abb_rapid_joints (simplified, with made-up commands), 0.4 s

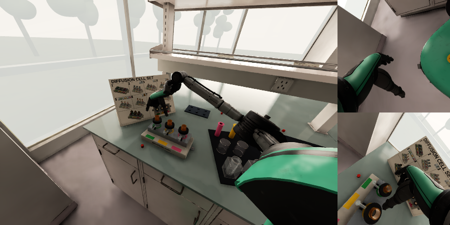R joints 64 55 -43 89 80 -73 -13, 579 -276 1013, 0 0 -100, 80 60 0, 71, tips 15 -12 123, 16 104 124, 6 44 79, -10 41 66, -22 39 60. L joints -25 9 1 61 3 -1 -4, 131 312 419, -13 16 -98, -99 7 14, 96, tips 15 12 123, 21 -106 124, 4 -106 125, -13 -107 122, -28 -104 102. Torso joints 266. Base. Head -32 28. Camera 123 -48 1340, 70 -47 -54, -53 -85 5
T_ROB_R: MoveAbsJ [64.4,55.1,-42.7,89.1,79.8,-73.4,-13.0], v10, fine, tool0;
T_ROB_R: g_MoveTo 70.5;
T_ROB_R: Set_thumb [15.4,-11.6,123.2];
T_ROB_R: Set_index [15.8,104.2,124.2];
T_ROB_R: Set_middle [6.1,43.6,79.4];
T_ROB_R: Set_ring [-9.7,40.6,66.2];
T_ROB_R: Set_little [-21.6,38.7,59.7];
T_ROB_L: MoveAbsJ [-25.2,9.5,0.5,60.8,3.5,-0.7,-4.1], v10, fine, tool0;
T_ROB_L: g_MoveTo 96.0;
T_ROB_L: Set_thumb [15.1,12.0,123.1];
T_ROB_L: Set_index [21.1,-105.7,124.2];
T_ROB_L: Set_middle [4.0,-106.2,125.3];
T_ROB_L: Set_ring [-12.5,-106.9,121.5];
T_ROB_L: Set_little [-28.1,-104.4,102.2];
Set_torso [265.9];
Set_base [0.0,0.0,0.0];
Set_head [-32.0,28.1];

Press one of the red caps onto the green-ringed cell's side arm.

T_ROB_R: MoveAbsJ [64.4,54.7,-42.7,88.9,80.8,-73.8,-15.1], v10, fine, tool0;
T_ROB_R: g_MoveTo 60.1;
T_ROB_R: Set_thumb [15.2,-4.5,123.9];
T_ROB_R: Set_index [15.3,92.1,124.4];
T_ROB_R: Set_middle [6.0,43.6,75.1];
T_ROB_R: Set_ring [-9.7,39.9,65.6];
T_ROB_R: Set_little [-21.1,39.5,58.8];
